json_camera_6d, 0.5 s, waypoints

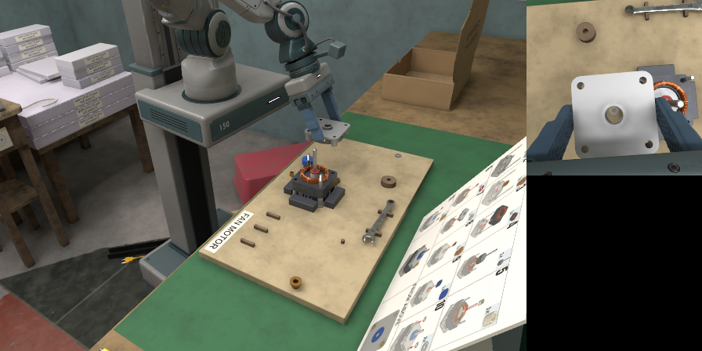R 134 -102 861, 40 86 31, -53 49 -69, 76. Camera 545, -5 -83 -55
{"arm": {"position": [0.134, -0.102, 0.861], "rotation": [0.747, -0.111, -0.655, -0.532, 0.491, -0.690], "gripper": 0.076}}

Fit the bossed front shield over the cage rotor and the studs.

{"arm": {"position": [0.098, -0.103, 0.838], "rotation": [0.743, -0.107, -0.661, -0.540, 0.489, -0.685], "gripper": 0.070}}
